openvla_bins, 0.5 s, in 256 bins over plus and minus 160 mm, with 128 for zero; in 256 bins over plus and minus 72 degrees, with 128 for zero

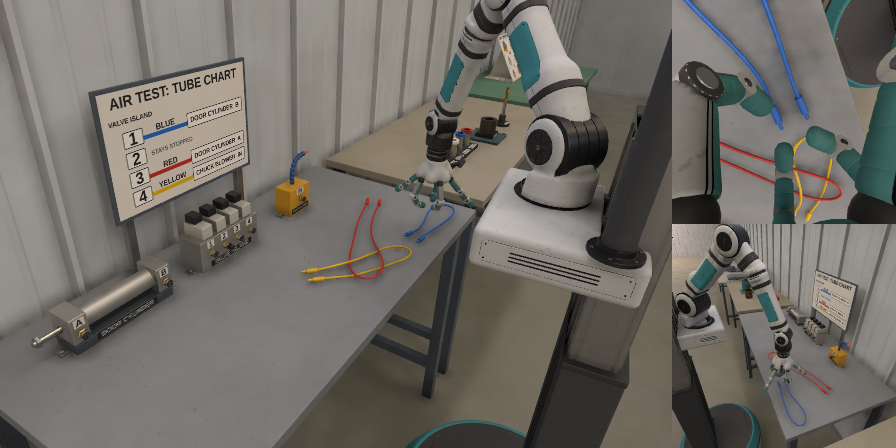R 277 -55 1500, -3 87 49, -41 43 -80, 40, tips 0 -28 133, 112 -36 130, 16 22 132, -16 22 132, -112 -36 130. Base. Camera 771, 3 -87 -49

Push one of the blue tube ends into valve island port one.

125 128 130 128 128 128 65 128 128 128 128 128 128 128 128 128 128 128 128 128 128 128 158 126 128
